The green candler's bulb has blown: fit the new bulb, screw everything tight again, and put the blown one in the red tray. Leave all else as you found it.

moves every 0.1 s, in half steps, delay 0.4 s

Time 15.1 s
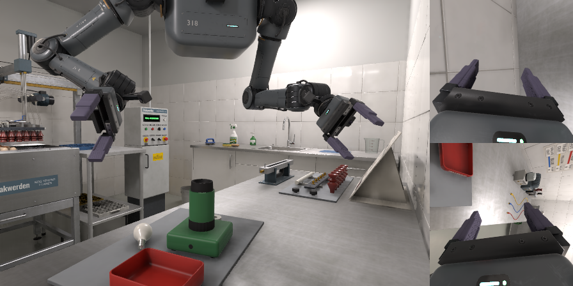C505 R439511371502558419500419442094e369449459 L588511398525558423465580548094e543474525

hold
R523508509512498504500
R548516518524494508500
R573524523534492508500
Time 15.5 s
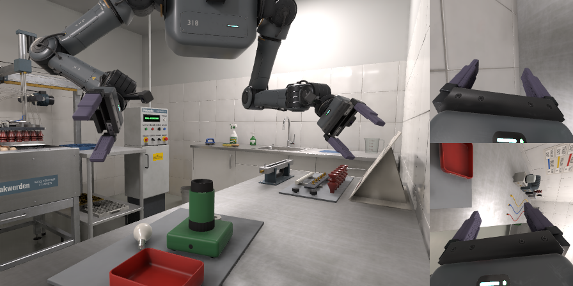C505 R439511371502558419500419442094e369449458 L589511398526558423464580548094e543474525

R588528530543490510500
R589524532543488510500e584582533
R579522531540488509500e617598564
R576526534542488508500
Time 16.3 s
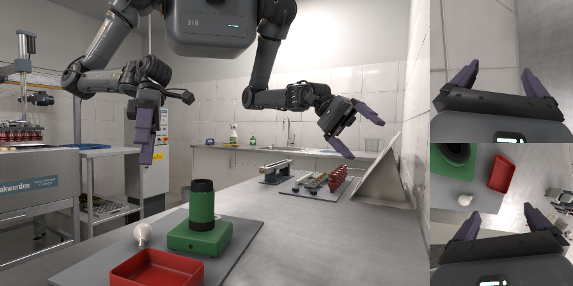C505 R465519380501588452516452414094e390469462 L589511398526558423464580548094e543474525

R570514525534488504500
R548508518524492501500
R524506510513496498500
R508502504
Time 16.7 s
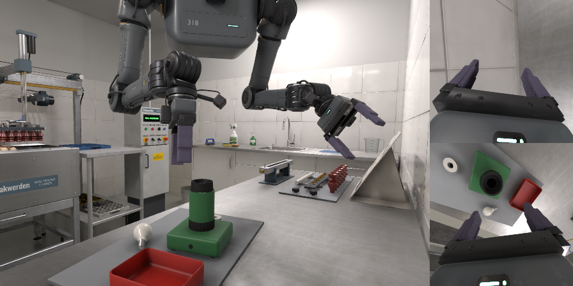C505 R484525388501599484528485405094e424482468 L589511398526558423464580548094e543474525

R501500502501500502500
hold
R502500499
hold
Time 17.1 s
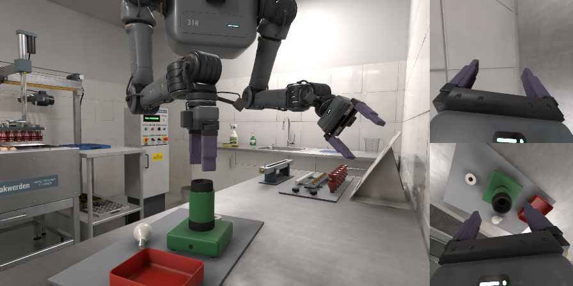C505 R493527392500600500533500406094e440482465 L589511398526558423464580548094e543474525

hold
R500510500500522500500
R500520500500548500496
R501530497499570498500
R502538496499588498492
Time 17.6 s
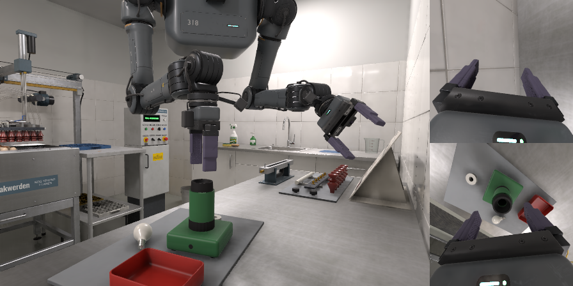C505 R493527392500600500533500406094e440482465 L589511398526558423464580548094e543474525

R501542497500596500500
R501542497500598500494
R502542499500598500500
R502540499500596500495
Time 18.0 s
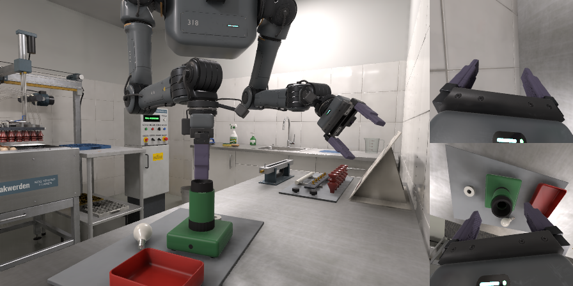C505 R493532391500600500491500400089e439482464 L589511398526558423464580548094e543474525

R500538500500592500500e534498489
R500536500498584501500e551496490
R501526502498562501500e550494495
R498518501501542502460e540494499
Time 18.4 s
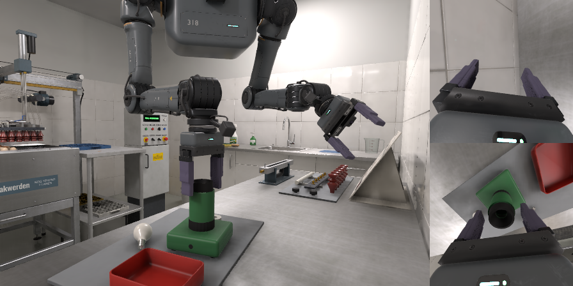C505 R493541391500600500425501434075e439482462 L589511398526558423464580548094e543474525

R498508501501522502460
R500502500500506500460
R502500499500500500490
R502500499500500500490
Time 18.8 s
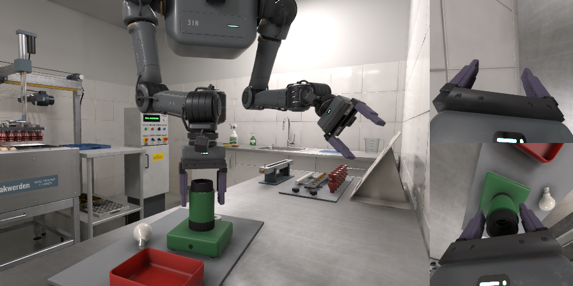C505 R493548391500600500401500484068e449482461 L589511398526558423464580548094e543474525

R502500499500500500490
hold
hold
hold
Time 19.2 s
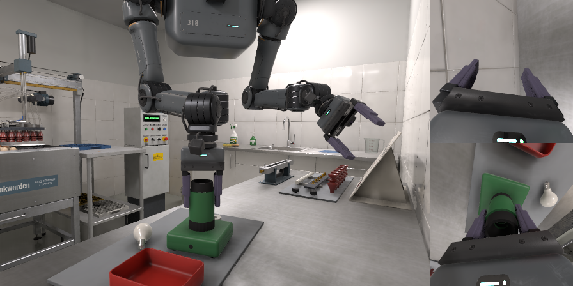C505 R493549391500600500401500490058e451481461 L588511398526558423464580548094e543474525

hold
R502500499500468500500e499500503
R502500499500440500500
R502500499500438500500
R502500499500450500500
R502500499500472500500
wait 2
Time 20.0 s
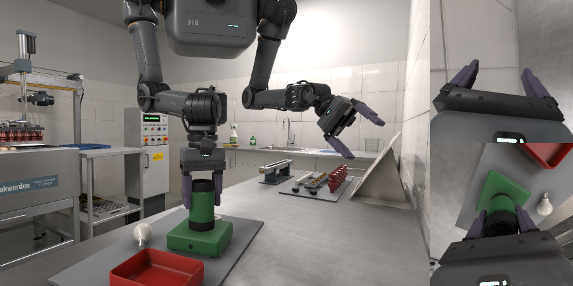C505 R493549391500600500407500463058e450481461 L588511398526558423464580548094e543473525

R502500499500462500500
R502500499500422500500
R502500499500404500500
R502500499499396498500
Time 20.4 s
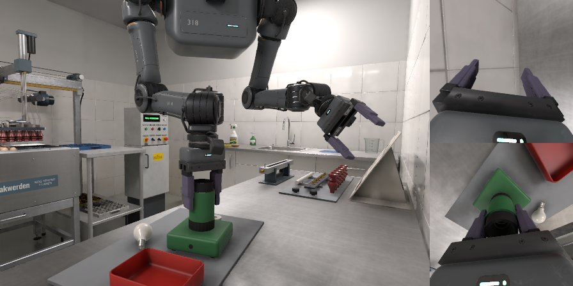C505 R493549391500600500415500447058e448481462 L588511398526558423464580548094e543473525

R502500499500390500500
R502500499500390500500
R502500499500390500500
R502500499500390500500
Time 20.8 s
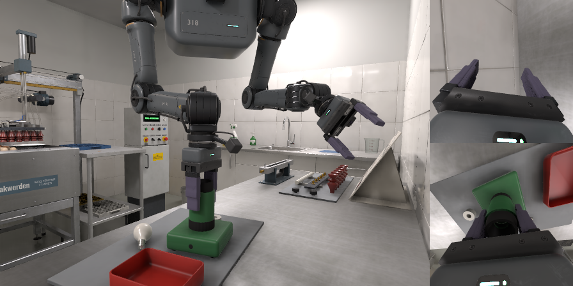C505 R493549391500600500459500409058e445482462 L588511398526558423464580548094e543473525

R502500499500390500500
R502500499500390500500
R502500499500390500500
R502500499500390500500
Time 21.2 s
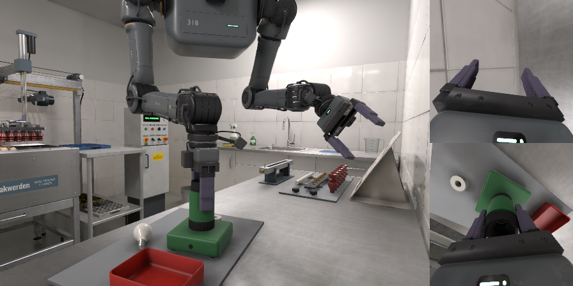C505 R493549391500600500542500409058e441482464 L588511398526558423464580548094e543473525

R502500499500390500500
R502500499500392500500
R503500498500390500500
R503500498500390500500
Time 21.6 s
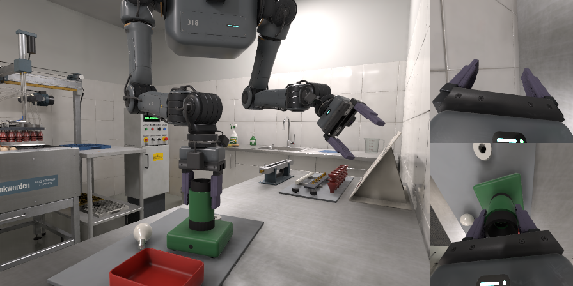C505 R493549391500600500596500471058e439482463 L588511398526558423464580548094e543473525

R503500498500390500500e500498468
R503500498500390500500
R503500498500390500500
R503500498500390500500
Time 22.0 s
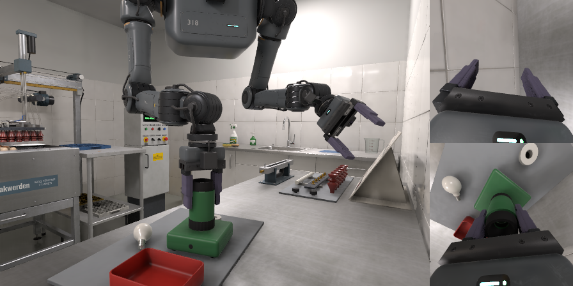C505 R493548391500600500585500553058e439482461 L588511398526558423464580548094e543473525

R503500498499392498500
R502500499499392498500e489492462
R502500499500390500500e491494475
R502500499500390500500e494498492
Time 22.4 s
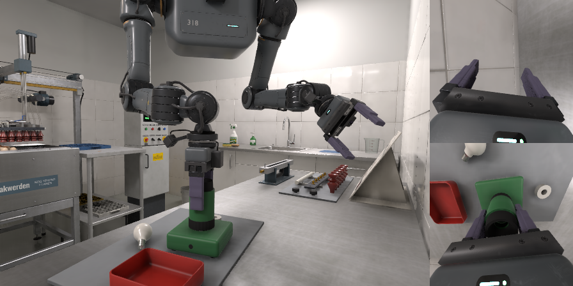C505 R493548391500600500516500599058e439481454 L588511398526558423464580548094e543474525

R502500499499390498500e496500498
R502500499499390498500e498502501
R502500499499390498500e498502501
R502500499499390498500e497500499
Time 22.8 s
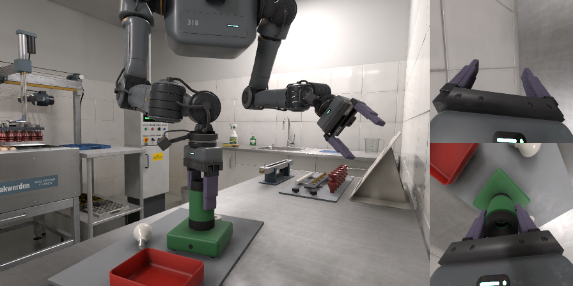C505 R493548391500600501437499577058e438480447 L588511398526558423464580548094e543474525

R502500499499388498500e497500502
R502500499500390500500e498498501
R502500499502390499500e500498500
R502500499502394499500e501500497
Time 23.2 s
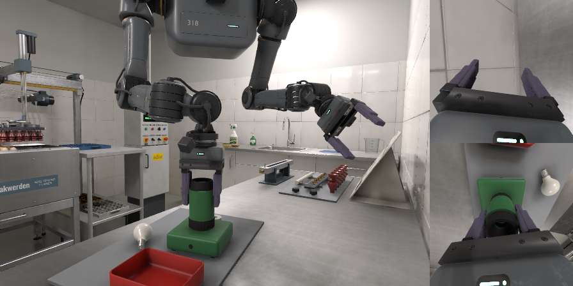C505 R493548391499600500400499504058e438480447 L589511398526558423464580548094e543474525

R502500499502412499500e502500496
R502500499502438499513
R502500499502466499500
hold
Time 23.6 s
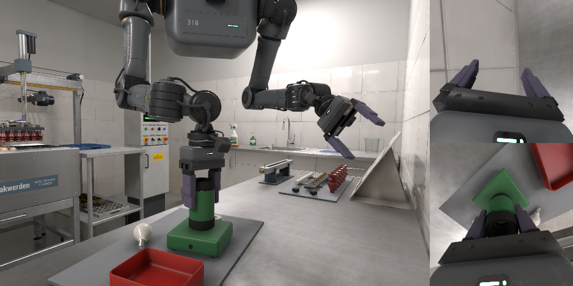C505 R493548391500600500431499428058e438480447 L588511398526558423464580548094e543473525

hold
hold
hold
R500500500500538500500e507506524
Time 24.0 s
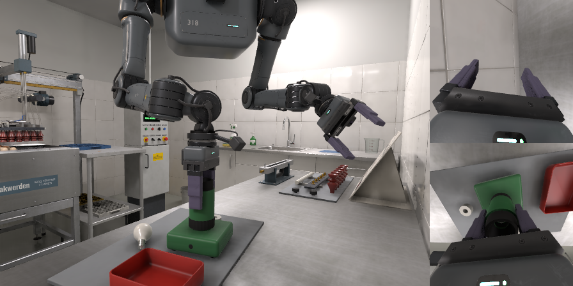C505 R493548391500600500465500406066e437479445 L589511398526558423464580548094e543474525

R500500500500576500500
R499502503500596500500
R499500498498604501500
R500500500500608500500
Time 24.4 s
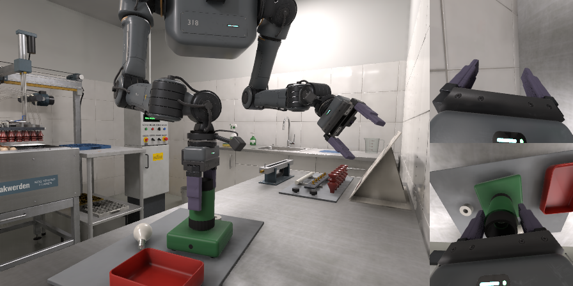C505 R493548391500600500461500408071e437479445 L589511398526558423464580548094e543474525

R501500502500608500500
R500500500500608500500
R499500498498608501500
R498500501498608501500
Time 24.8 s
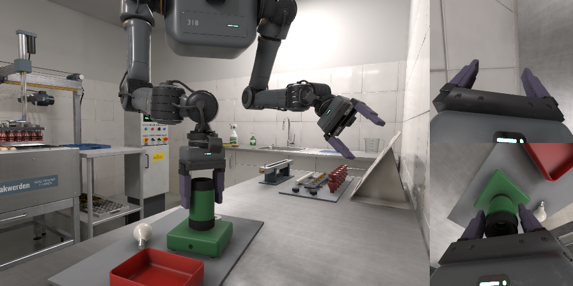C505 R493548391500600500408500460071e439481453 L589511398526558423464580548094e543474525

R498500501500608500500
R500500500500608500500
R502500499500608500500
R499500498500608500500
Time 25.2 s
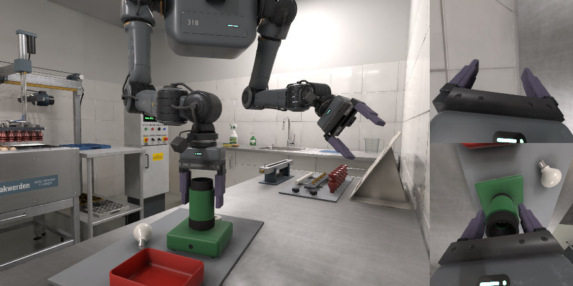C505 R493548391500600500409500541071e439482459 L589511398526558423464580548094e543474525

R500500500500608500500
R501500502501608502500
R500500500501608502500
R500500500498608501500
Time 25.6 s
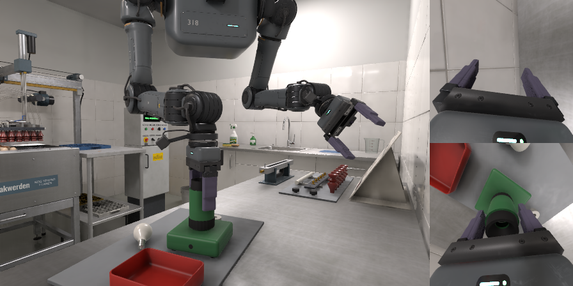C505 R493548391500600500470500595071e439482463 L589511398526558423464580548094e543473525

R500500500498608501500
R500500500500608500500
R502500499500608500500e523498492
R499500498500608500500
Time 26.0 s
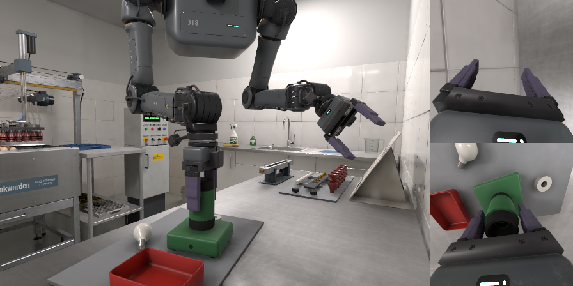C505 R493548391500600500551500586071e440482464 L589511398526558423464580548094e543473525

R500500500500608500500
R500500500500608500500
R500500500500608500500
R499498498501608502500
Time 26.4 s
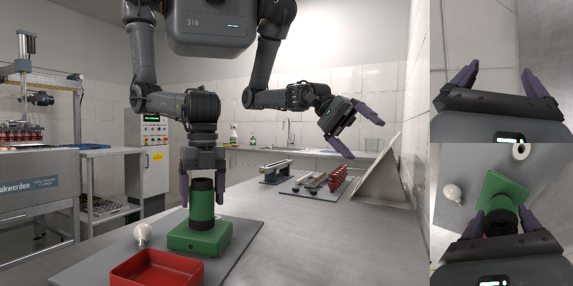C505 R493548391500600500598500519071e444482463 L589511398526558423464580548094e543474525

R500500500501608502500e531494489
R500500500500608500500e517498496
R499500503500604500460e504500499
R499500498500584500460e499498498
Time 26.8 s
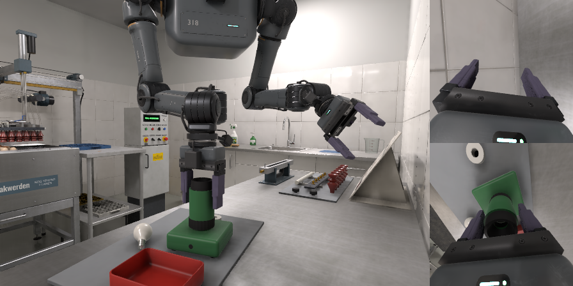C505 R493548391501600500580499440071e450481462 L589511398526558423464580548094e543474525

R501500497500560500460e499498498
R500500500500532500500
R500500500498510501460
R499500498500502500490
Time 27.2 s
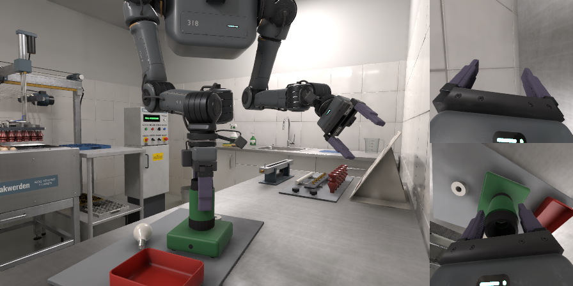C505 R493548391500600500513500401071e454481460 L588511398526558423464580548094e543474525

R499500498500500500490
R499500498500498500490
hold
hold
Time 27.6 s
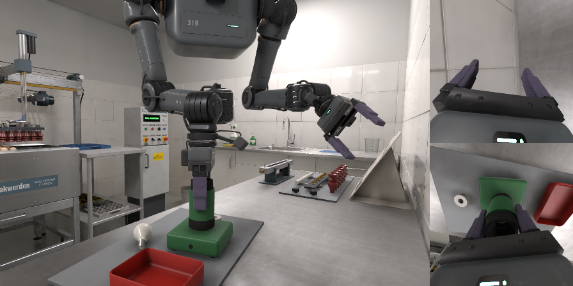C505 R493548391500600500491500400058e455480460 L589511398526558423464580548094e543474525

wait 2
R501500497500462500500
R501498497500424500500
R499498498500404500500
R499498498498394501500
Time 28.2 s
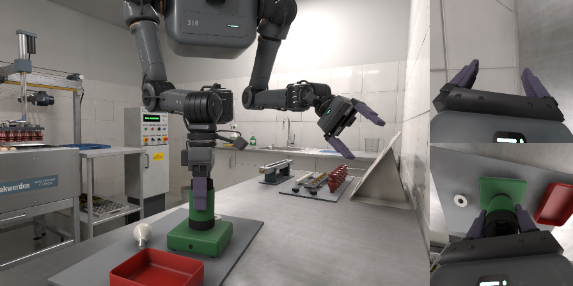C505 R493548391500600500492500400058e455480460 L589511398526558423464580548094e543474525

R501498497498390501500
R501498497498388501500
R501498497500388500500
R501498497500388500500
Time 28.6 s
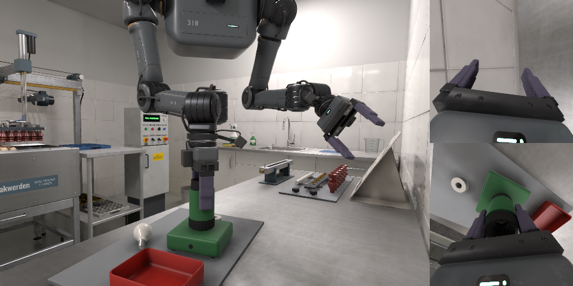C505 R493548391501600500538500407058e449481461 L589511398526558423464580548094e543474525

R501498497500388500500
R501498497500388500500
R501498497500390500500
R501498497499390498500
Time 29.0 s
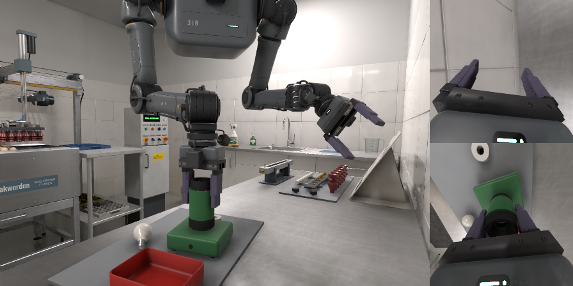C505 R493548391500600500594500467058e443482463 L588511398526558423464580548094e543474525

R501498497499388498500
R501498497499388498500
R502498499499388498500
R502498499500390500500
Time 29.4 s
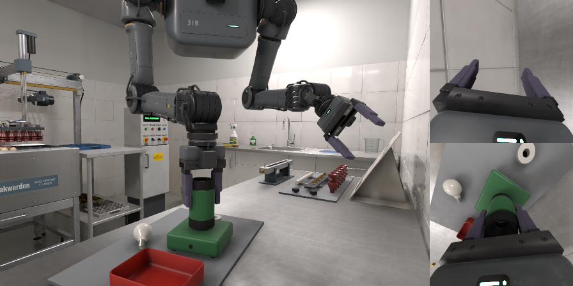C505 R493548391500600501588500548058e440482464 L588511398526558423464580548094e543474525

R502498499500390500500
R502498499500388500500
R502498499500388500500
R502498499500390500500
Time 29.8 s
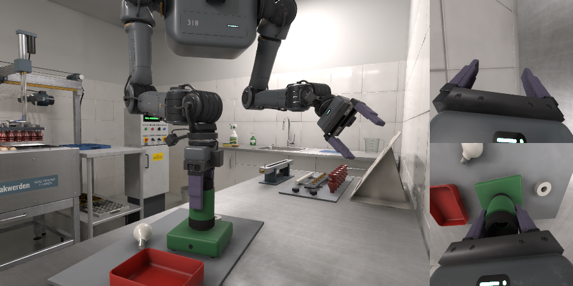C505 R493548391500600500522500598058e439482463 L589511398526558423464580548094e543474525

R502498499500390500500
R502496499500390500500
R502496499500390500500
R502494499500390500500
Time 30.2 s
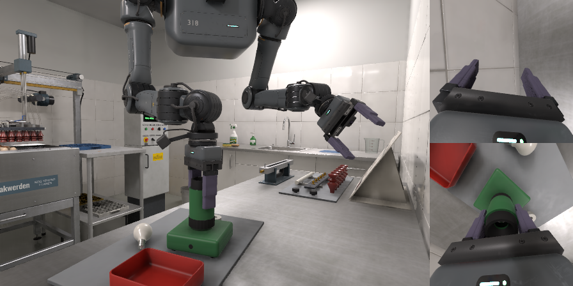C505 R493548391500600500441500581058e439482459 L588511398526558423464580548094e543474525

R502494499500390500500e498494472
R502492499499392498500e500498493
R502492499499414498500e504502507
R500492500500438500500e506502506
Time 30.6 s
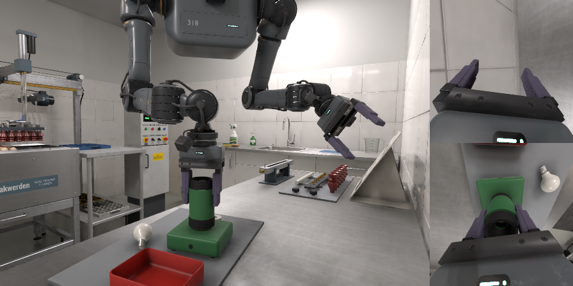C505 R493548391500600501401500511058e440481453 L589511398526558423464580548094e543474525

R500498500500466500500
R499500498500486500500
hold
R500500500500498500500
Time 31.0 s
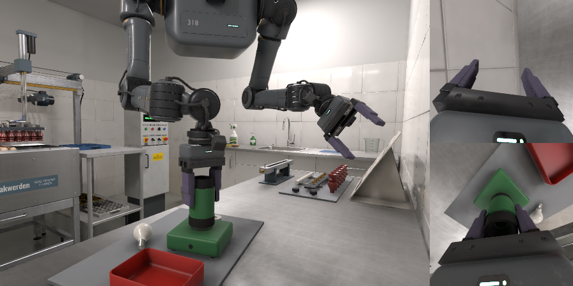C505 R493547391500600500421500438058e440481450 L589511398526558423464580548094e543474525

hold
hold
Re502504511
Re503506519
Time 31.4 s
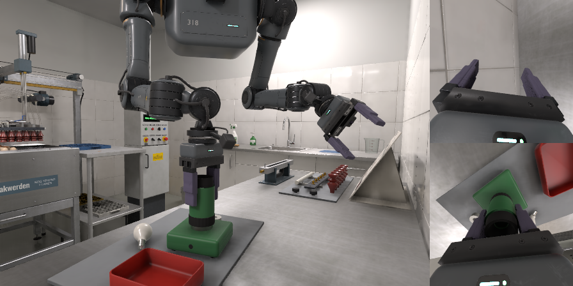C505 R493546391500600500433500426058e440480449 L589511398526558423464580548094e543473525

R501500502e501506523
Re498504523
R500488500500510500500
R500464500500532500500
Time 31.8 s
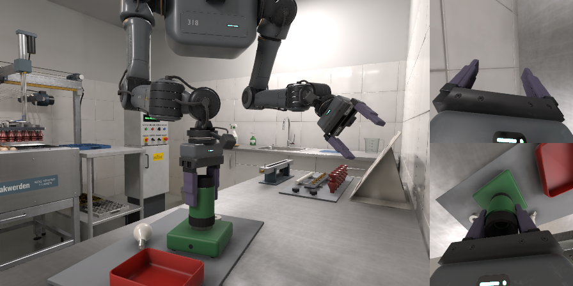C505 R493546391500600500433500425058e440481450 L589511398526558423464580548094e543474525

R502436499498554501500
R501416502498572501500e551500555
R508414509500584500500e537498548
R529430526501596502500e515498533
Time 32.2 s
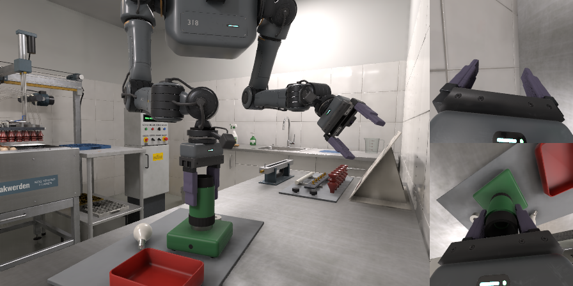C505 R493546391500600500431500428058e441481455 L588511398526558423464580548094e543474525

R555454543501602502500
R576480560500602500500
R581506566500602500500
R568532558500604500500
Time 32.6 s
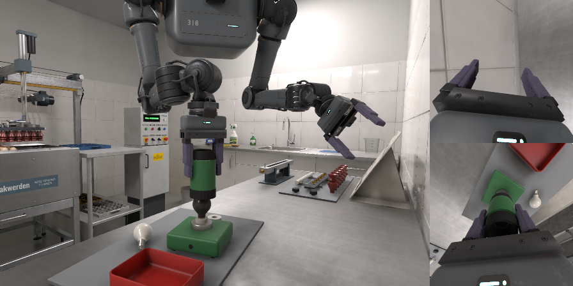C505 R494529392501600500404501472058e451481466 L589511398526558423464580548094e543474525

R550554539500602500500
R528578520501598497500
R511592509499592498500
R501596502500588500500
